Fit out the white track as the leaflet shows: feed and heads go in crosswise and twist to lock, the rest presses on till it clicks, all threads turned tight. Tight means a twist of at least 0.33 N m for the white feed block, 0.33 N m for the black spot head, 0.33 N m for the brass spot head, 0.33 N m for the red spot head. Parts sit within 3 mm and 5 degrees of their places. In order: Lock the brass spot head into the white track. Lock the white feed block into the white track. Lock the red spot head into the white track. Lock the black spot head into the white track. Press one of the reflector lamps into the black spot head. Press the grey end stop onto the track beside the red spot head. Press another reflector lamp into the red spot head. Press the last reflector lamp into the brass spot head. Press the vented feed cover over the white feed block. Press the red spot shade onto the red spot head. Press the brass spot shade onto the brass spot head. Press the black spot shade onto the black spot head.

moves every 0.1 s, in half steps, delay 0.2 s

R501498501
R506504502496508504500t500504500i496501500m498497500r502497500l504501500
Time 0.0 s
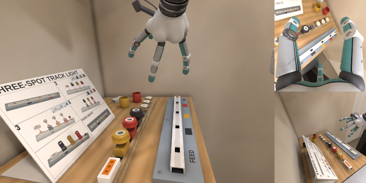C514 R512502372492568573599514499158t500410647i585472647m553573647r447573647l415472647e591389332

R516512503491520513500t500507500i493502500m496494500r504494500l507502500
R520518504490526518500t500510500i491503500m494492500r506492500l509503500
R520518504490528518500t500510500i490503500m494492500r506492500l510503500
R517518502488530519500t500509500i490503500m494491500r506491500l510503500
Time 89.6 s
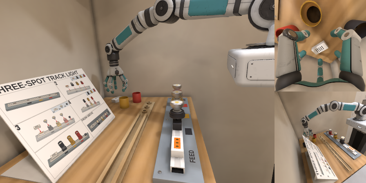C514 R458552495500600500422500563098t500443646i554482647m533546647r467546647l446482647e531457431

B508491500
R502496494
hold
hold
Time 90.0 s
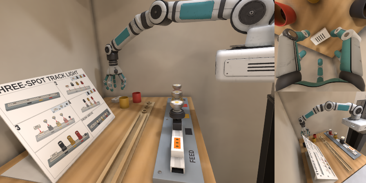C514 R455553507500600499422500563098t500443646i554482647m533546647r467546647l446482647e529456443

hold
hold
hold
hold
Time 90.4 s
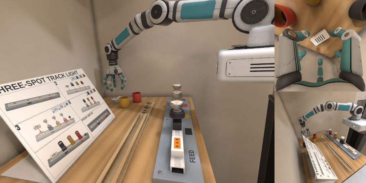C514 R455552506500600500422500563098t500443646i554482647m533546647r467546647l446482647e529457443

R503516500t500501500i499500500m500499500r500499500l501500500
R503536500500502500500t500502500i497501500m498498500r502498500l503501500
R503546500t500508500i489504499m493491499r507491499l510504499
R503548500t500502500i497501500m498498500r502498500l502501500
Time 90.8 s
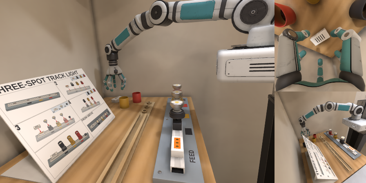C514 R455554506500600500422500563097t500443646i554482647m533546647r467546647l446482647e528458443

R503550500t500499500i501500500m501501500r499501500l498500500
R503550500t500497500
R503544500l497499500
R503536497
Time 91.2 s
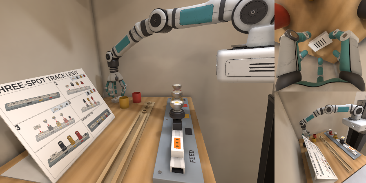C514 R455565506500600500423500564088t500447646i549484646m530542646r470542646l451484647e527466444

R501518499
hold
hold
R504498498
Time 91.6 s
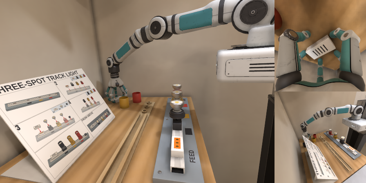C514 R455573506500600500423500564093t500445646i552483647m532544647r468544646l448483647e527473444

hold
hold
Rt500502500i498500500m499499500r501499500l502500500
Rt500505500i495502500m497496500r503496500l505501500
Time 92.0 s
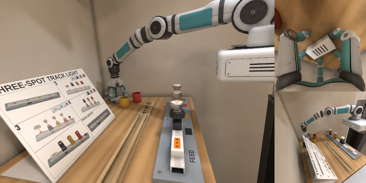C514 R455573506500600500423500564093t500445646i552483647m532544646r468544646l448483647e527472444

Rt500509500i492503500m495493500r505493500l508502500
Rt500511500i490503500m494491500r507491500l510503500
Rt500511500i489504500m493490500r507490500l511504500
Rt500511500i501499500m493490500r507490500l499500500
Rt500511500m493490500r507490500
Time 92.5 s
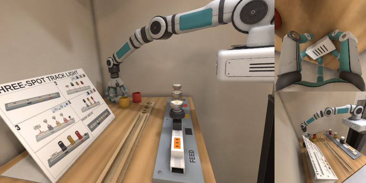C514 R455573506500600500423500564075t500455647i546486647m527537647r473537647l453485647e527472444

Rt500511500m493491500r507490500l499499499
Rt500511500m493490500r507490500
Rt500511500m493490500r507491500
Rt500509495i483506496m492488493r509488493l517505496
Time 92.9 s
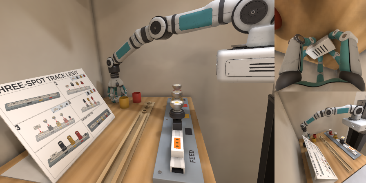C514 R455573506500600500423500564048t500469647i548485647m519526647r481526647l452485647e527473444

Rt500524485i461513484m480473478r520473477l539512484
Rt500536472i447517468m472462458r527462458l553516468
Rt500537473i447517467m474463461l553516468
R501494499t500536473m485463469r515463469
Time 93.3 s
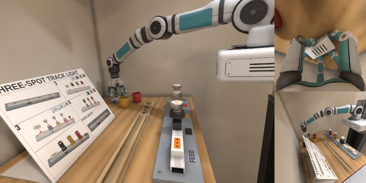C514 R455573506500600500423500564037t500471646i545486646m512522644r488522644l455486646e527473444

R502474494m489463471r512462470l552515468
R503452484m490462471
R506434463500496500500m491461471r511461470
R509430439500494500500
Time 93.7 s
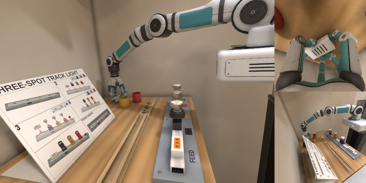C514 R455570506500600500423500564033t500472645i544487646m506523642r493522642l456487645e527470444

R511434419500492500500t500536473i447516467m493461472r509460471
R512446409500492500500m494461472r508460471l552516467
R513456404499492499500
R514462403499492499500t500536474i447516466m496460473r506460471
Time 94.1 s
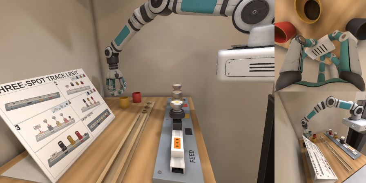C514 R457556491499600500420499560033t500472645i544487646m506522642r493522642l456487645e528447438

R514468400499492499500m497460473r505459472
R514470397499492499500
R514474397500492500500i447517465m498459473r503459472l552516466
R513476399500492500500
